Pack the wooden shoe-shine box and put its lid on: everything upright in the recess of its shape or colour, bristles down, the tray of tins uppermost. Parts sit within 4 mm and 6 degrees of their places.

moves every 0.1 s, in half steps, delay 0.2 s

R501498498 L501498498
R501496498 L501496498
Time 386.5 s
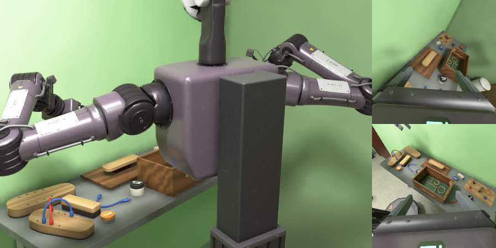C518 R541602635427567512505488599110e638583573 L415612604537557573593473475110e401589480

R501486498e499486502 L502486496e500488500
R501474498e500472500 L502474496e500474500
R503464497e499464502 L502462496e499466502
R503454497e500460504 L502454496e499460502
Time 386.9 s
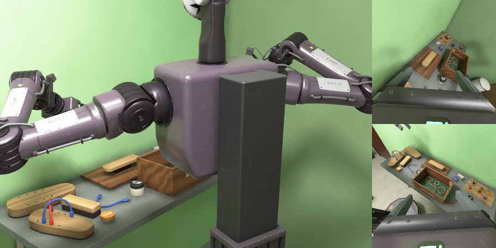C518 R541601635427568512505489599110e638582573 L415611604537557573593473475110e401588480

R501446498e501456507 L501448498e498458504
R501456498e500460504 L501456498e498462504
R501462498e499462502 L501462498e499464502
R501464498e500462500 L503464497e500464500
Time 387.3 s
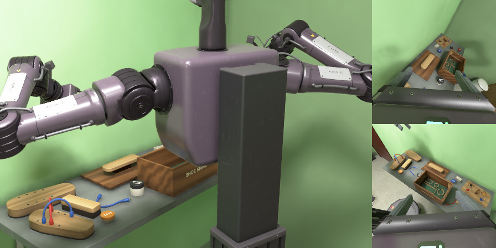C518 R541591635427568512505488599110e638574573 L415601604537557573593473475110e401579481

R501466498e499464502 L502464496e500466500
R501462498e499464502 L502462496e499466502
R501466498e499466502 L501466498e499468502
R501468498e499468502 L501468498e502470501
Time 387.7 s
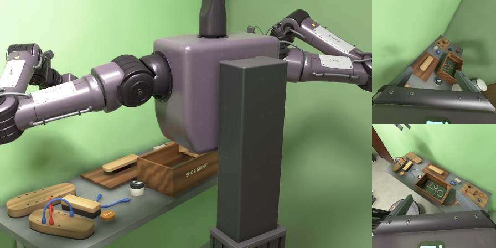C518 R541582635427568512505488599110e638566573 L415592604537557573593473475110e401571480

R501460498e499462502 L501462498e501464503
R502456496e500456500 L502456496e500458500
R502460496e500458500 L502458496e500460500
R502462496e499460502 L502460496e499464502
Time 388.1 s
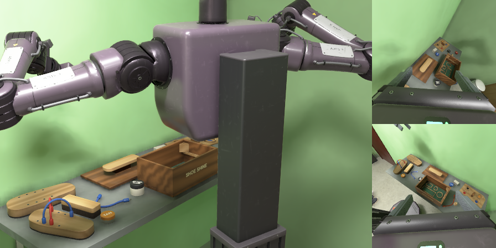C518 R541574635427567512505488599110e638558574 L415584604537557573593473475110e401563481

R501460498e499460502 L501460498e499462502
R501462498e499462502 L501462498e500464500
R503470499e500464500 L502470496e501466498
R503482499e500470496 L503482497e501474498
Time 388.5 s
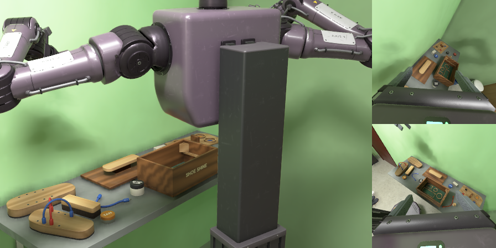C518 R541565635427568512505488599110e638549573 L415575604537557573593473475110e401554481

Re499486497
hold
R501498498
hold
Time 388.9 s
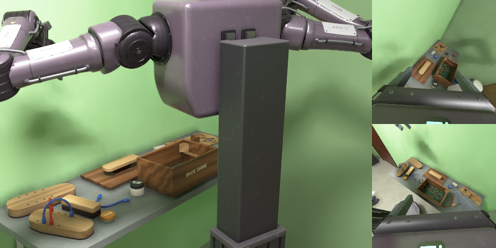C518 R541562635427567512505488599110e638543572 L415572604537557573593473475110e401548480

hold
B500499501
B501493507
L502498496 B503483515
B506473524
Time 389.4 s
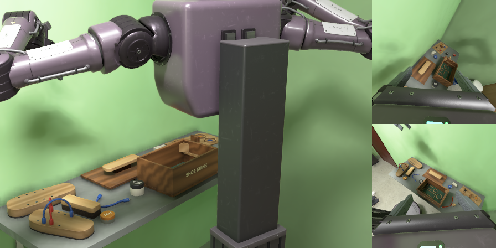C518 R541562635427568512505488599110e638543573 L415572603536557573593473475110e401548480

B508465532
B510457539
B511451545
B512446550
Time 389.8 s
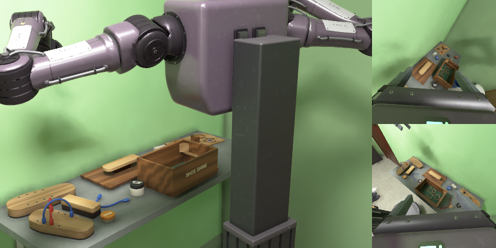C518 R541562646427568506497488599110e642543588 L418572603530557576595473483110e413548480

B513443552
B514441554
B514442554
B514443553
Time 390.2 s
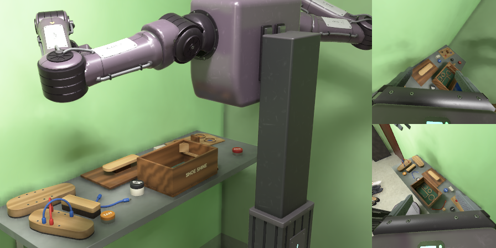C518 R540562665426568494481488598110e648543623 L425572604518557580596473498110e438548481

B513446549
B511451545
B509458540
B508465533
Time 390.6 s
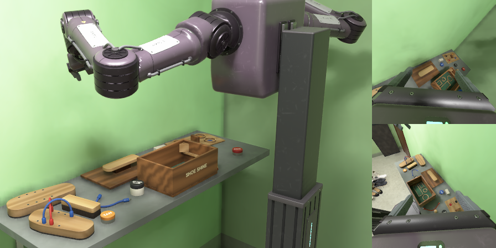C518 R535562686428567482466489593110e648543661 L431572607505558582595473513110e464548487

B506473525
B504481517
B501491508
hold
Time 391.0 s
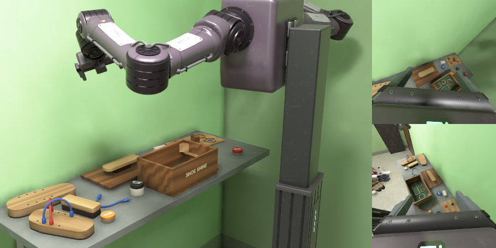C518 R530562697430567475457489590110e645543685 L434572609497558582594473522110e480548492

hold
hold
hold
hold
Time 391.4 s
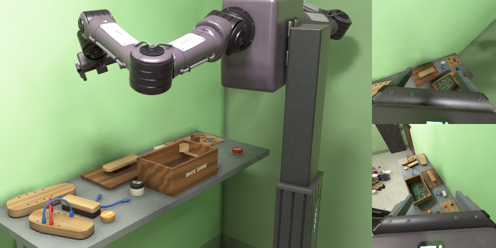C518 R530562696431568475457488589110e645543688 L434572608497557582594473523110e482548493

hold
hold
hold
hold
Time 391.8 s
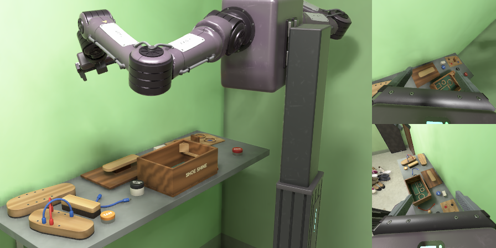C518 R530562697431568475457489589110e645543688 L434572608497557582594473523110e482548493

L509520498498502501485
L514546502495504504470
L521572505491506504500
L528592507488506507460
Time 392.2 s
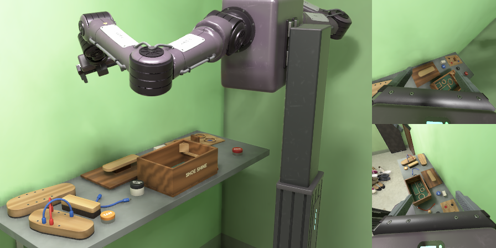C518 R530562697431568475457488589110e645543688 L436575608497558581594474522110e482548493

L530602507486506508460
L532602506486506508467
L531602505488508507500
L529604506488508507500
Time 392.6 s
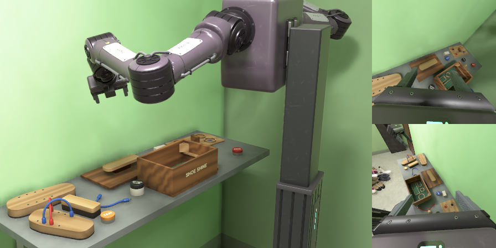C518 R530562697431568475457488589110e645543688 L441596610498566575596481519076e483553494

L528602507486506508500
L528602507486506508500
L529602506488506507500
L529602506488504507500
